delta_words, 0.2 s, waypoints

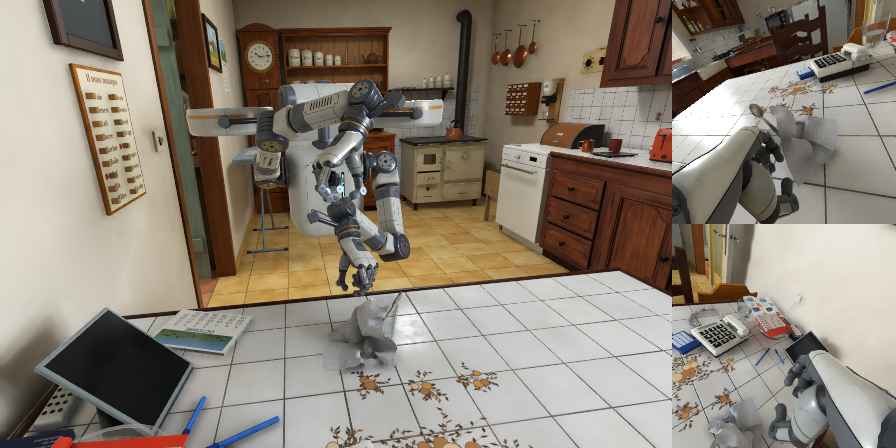R 9 179 654, 12 98 -17, -81 0 -58, 15, tips 17 25 107, 18 67 108, 6 43 74, -9 40 66, -21 39 59. L 19 435 757, -21 95 -25, -62 7 78, 13, tips 18 -27 107, 18 -67 108, 6 -43 74, -10 -40 66, -21 -39 60. Camera 1260, -1 32 95, 100 4 0

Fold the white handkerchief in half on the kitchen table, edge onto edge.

R right 0 tipaway 0 close 2t501502500i500498500m500500500r500499500l500500500 L left 2 down 24 near 3 tipaway 4 cw 6 tipright 3 open 1t500500500i500500500m500500499r500499498l499500499
